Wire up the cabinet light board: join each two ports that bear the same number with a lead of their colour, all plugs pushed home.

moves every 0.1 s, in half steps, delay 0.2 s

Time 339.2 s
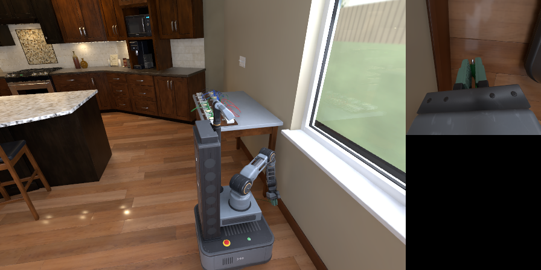C527 R639828574515592463407500463011e610706573

R481406477513506505500
R484408475513504505500
R486410476513504505500
R485410478513506505500
R487416478511504505500
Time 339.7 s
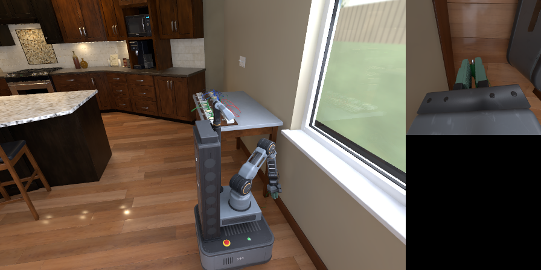C527 R634802568510596474406501466011e603680560

R489422479510504502500
R490428481510504502500
R492432482509504504500
R494432482509504504500
R494432482509504504500
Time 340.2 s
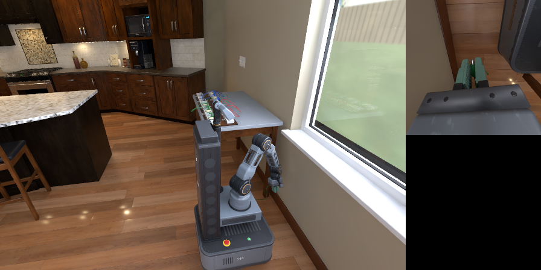C527 R631780562506599484405501470011e589663545

R494432482509502504500
R494432482508502502500
R494432482508504502500
R494432482509504504500
R494430482509502504500
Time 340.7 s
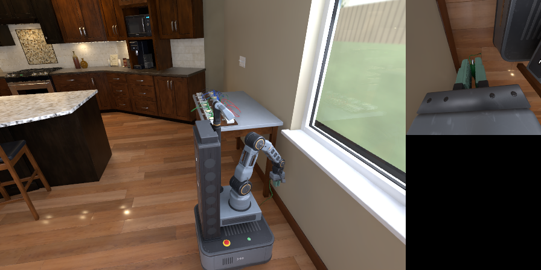C527 R629761557503600493404501473011e575654533

R497424481508502502500
R500416477504502501500
R503408474501502502500
R505400472
R505394472
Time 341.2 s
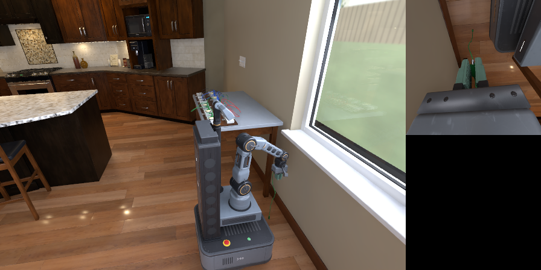C527 R628740551500600500403500475011e560651524

R505392470500500500500
R505392470
R507392473502498492500
R510388478504498483500
R511384482506498468500
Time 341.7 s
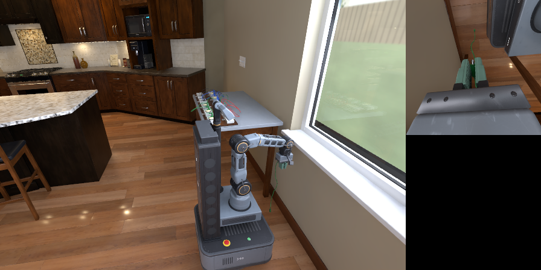C527 R629710543501600500403501476011e549651520

R511382488509496455500
R509378490509496447500
R511376490510498445500
R512374493510496445500
R512374493507496446500
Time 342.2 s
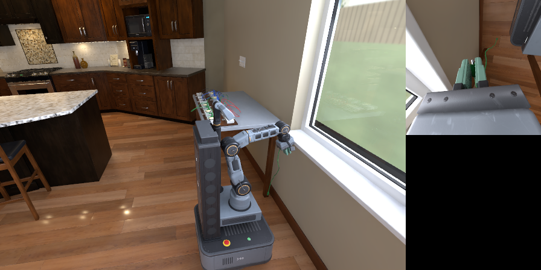C527 R631677539538592508411539474011e535653518

R516374494505498450500
R519372497504498452500
R525374500504496453500
R529374501501496455500
R529374501501498457500
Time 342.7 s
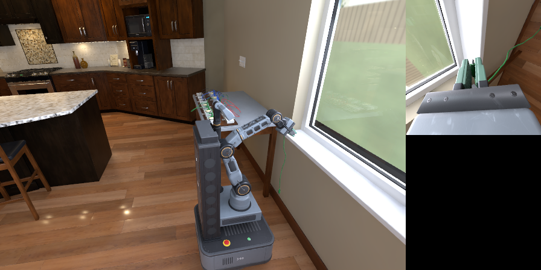C527 R635642537576564515441577475011e527656517

R528372503501498457500
R528374503501498457500
R529376501501498457500
R525384500500498459500
R522396502501500463500
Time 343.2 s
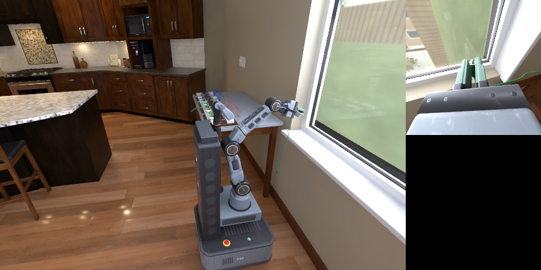C527 R642607538594528517476594474011e535653518

R516424502501500473500
R512456501500500484500
R506480500500500492500
hold
hold
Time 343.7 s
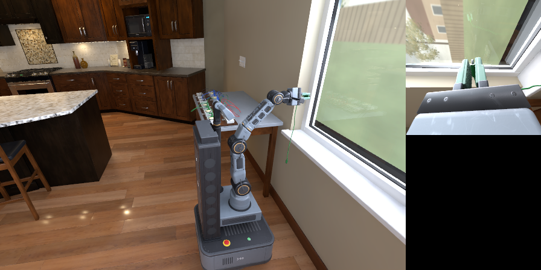C527 R645586538598504517501597474011e546651521

hold
hold
hold
hold
hold
